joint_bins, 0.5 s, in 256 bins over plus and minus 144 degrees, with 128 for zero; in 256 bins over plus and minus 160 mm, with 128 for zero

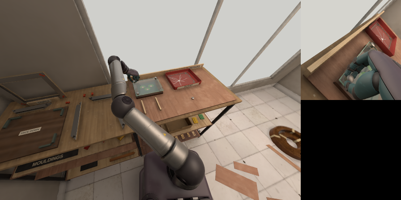R joints -50 70 -68 37 25 85 78, 679 257 69, 0 1 -100, 48 -88 -1, 10, tips 15 36 123, 24 58 124, 5 62 125, -10 43 56, -22 42 51. Torso joints 588. Base. Camera 20 153 608, 64 -3 -77, -5 -100 0

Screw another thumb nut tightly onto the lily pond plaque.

126 127 128 133 127 124 124 56 127 106 134 130 142 131 128 145 133 128 128 129 128 128 128 128 128 128 128
